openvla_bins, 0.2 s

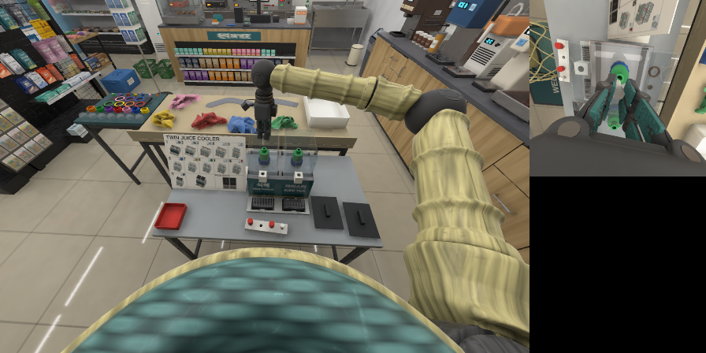R -3 -182 751, 0 65 76, 25 -74 63, 15. Base. Head 1 50. Camera 819, 0 -64 -77

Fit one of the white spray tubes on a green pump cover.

128 131 134 128 128 128 18 128 128 128 128 128
